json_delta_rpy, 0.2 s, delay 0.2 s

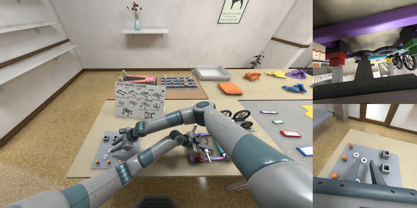R 441 277 42, -11 76 -65, 99 14 0, 34. L 434 -339 38, -2 -87 -50, 100 -3 0, 0. Base. Head 0 43. Camera 139 -1 709, 73 0 -68, 0 -100 0

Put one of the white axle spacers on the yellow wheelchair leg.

{"right": {"position": {"x": -4.3, "y": 16.1, "z": -13.7}, "rotation": {"roll": 0.3, "pitch": 0.0, "yaw": 0.0}}}
